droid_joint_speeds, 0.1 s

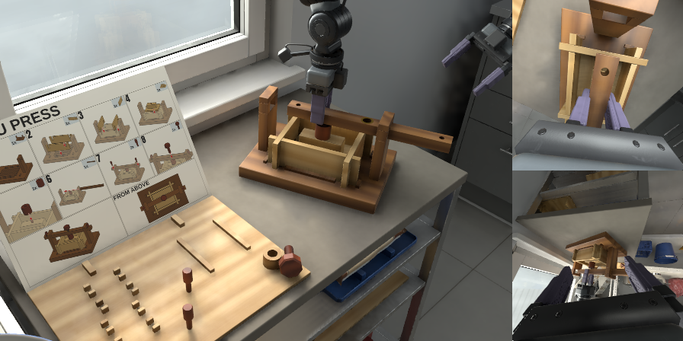R joints -14 46 -12 97 -60 3 -19, 308 -234 199, 14 74 -66, -95 -9 -30, 94. L joints 65 23 -114 89 -56 -23 12, 377 113 151, 1 0 -100, 62 -79 0, 29. Torso joints 696. Base. Camera -453 725 756, 70 -38 -60, -47 -88 2

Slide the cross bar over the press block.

[0.00, 0.00, 0.00, 0.00, 0.00, 0.00, 0.00, 0.00, 0.05, 0.08, 0.01, -0.16, 0.04, 0.15, -0.21, 1.00, 0.000, 0.000, 0.000, 0.00]
